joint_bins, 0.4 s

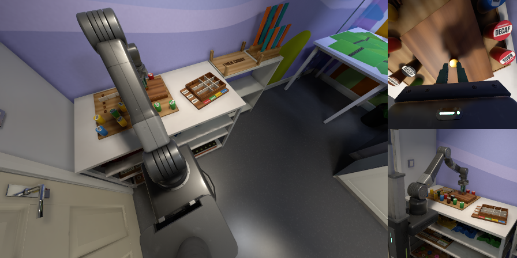R joints -2 59 59 0 62 -61, 704 -47 98, 0 0 -100, 89 -46 0, 20. Torso joints 534. Base. Camera -107 -30 720, 46 -23 -86, -44 -90 0

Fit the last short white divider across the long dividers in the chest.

101 141 100 128 144 115 47 128 128 128 128
